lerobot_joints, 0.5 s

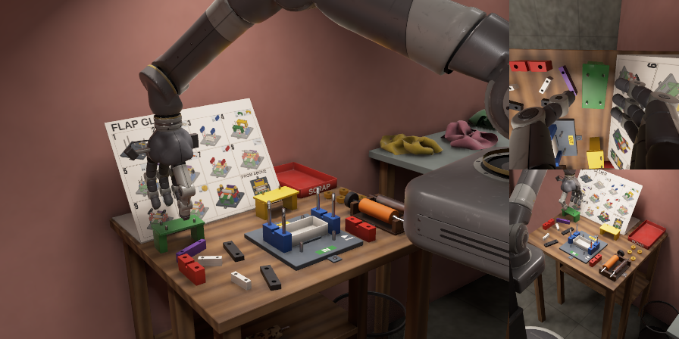R joints -16 59 -3 65 -15 65 4, 742 175 104, 2 -1 -100, 99 -15 2, 67, tips 0 -46 176, 30 45 178, 0 44 178, -30 44 178. Torso joints 797. Base. Camera -238 735 547, 74 -60 -32, -64 -77 -4
{"j1.pos": -16.1, "j2.pos": 58.9, "j3.pos": -2.9, "j4.pos": 65.1, "j5.pos": -15.3, "j6.pos": 64.6, "j7.pos": 4.3, "grip.pos": 44, "thumb_x.pos": 0.0, "thumb_y.pos": -46.4, "thumb_z.pos": 175.6, "index_x.pos": 30.3, "index_y.pos": 44.6, "index_z.pos": 178.2, "middle_x.pos": 0.0, "middle_y.pos": 43.9, "middle_z.pos": 177.8, "ring_x.pos": -30.3, "ring_y.pos": 44.3, "ring_z.pos": 177.9, "t1.pos": 797.0, "forward.pos": 0.0, "left.pos": 0.0, "turn_left.pos": 0.0}

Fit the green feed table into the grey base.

{"j1.pos": -16.1, "j2.pos": 59.7, "j3.pos": -2.9, "j4.pos": 64.9, "j5.pos": -14.8, "j6.pos": 63.2, "j7.pos": 5.1, "grip.pos": 44, "thumb_x.pos": 0.0, "thumb_y.pos": -46.6, "thumb_z.pos": 175.7, "index_x.pos": 30.3, "index_y.pos": 44.1, "index_z.pos": 177.4, "middle_x.pos": 0.0, "middle_y.pos": 44.2, "middle_z.pos": 177.9, "ring_x.pos": -30.3, "ring_y.pos": 44.8, "ring_z.pos": 177.6, "t1.pos": 797.0, "forward.pos": 0.0, "left.pos": 0.0, "turn_left.pos": 0.0}
